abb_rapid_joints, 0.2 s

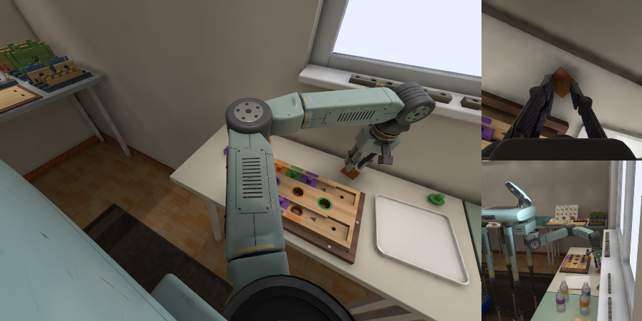R joints -41 99 86 96 89 92 100, 784 -49 47, 14 7 -99, 43 -90 0, 28. Torso joints 584. Base. Camera 223 43 513, 58 37 -73, 54 -84 0
MoveAbsJ [-41.5,99.1,85.6,95.8,89.3,92.0,99.7], vmax, fine, tool0;
g_MoveTo 27.8;
Set_torso [583.9];
Set_base [0.0,0.0,0.0];

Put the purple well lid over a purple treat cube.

MoveAbsJ [-41.5,98.4,86.5,96.2,90.1,91.1,99.5], vmax, fine, tool0;
